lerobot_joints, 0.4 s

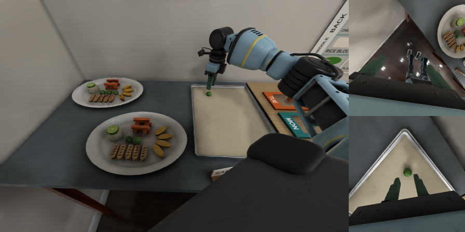R joints 112 57 -77 66 84 -97 -16, 575 -499 64, -1 1 -100, 41 -91 -1, 36. L joints 150 53 -80 112 125 -114 68, 374 255 310, -1 0 -100, 0 -100 0, 110. Torso joints 399. Base. Head -32 45. Camera 186 -43 425, 60 -37 -71, -53 -85 0
{"right_j1.pos": 112.4, "right_j2.pos": 57.2, "right_j3.pos": -77.1, "right_j4.pos": 66.4, "right_j5.pos": 84.4, "right_j6.pos": -97.1, "right_j7.pos": -15.9, "right_grip.pos": 33, "left_j1.pos": 150.2, "left_j2.pos": 53.0, "left_j3.pos": -79.8, "left_j4.pos": 111.6, "left_j5.pos": 124.8, "left_j6.pos": -114.4, "left_j7.pos": 68.4, "left_grip.pos": 100, "t1.pos": 398.9, "forward.pos": 0.0, "left.pos": 0.0, "turn_left.pos": 0.0, "pan.pos": -31.9, "tilt.pos": 45.4}

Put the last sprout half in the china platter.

{"right_j1.pos": 111.7, "right_j2.pos": 57.2, "right_j3.pos": -77.1, "right_j4.pos": 66.6, "right_j5.pos": 83.9, "right_j6.pos": -96.2, "right_j7.pos": -15.7, "right_grip.pos": 33, "left_j1.pos": 150.2, "left_j2.pos": 53.0, "left_j3.pos": -79.9, "left_j4.pos": 111.6, "left_j5.pos": 124.8, "left_j6.pos": -114.4, "left_j7.pos": 68.4, "left_grip.pos": 100, "t1.pos": 398.8, "forward.pos": 0.0, "left.pos": 0.0, "turn_left.pos": 0.0, "pan.pos": -31.8, "tilt.pos": 45.4}
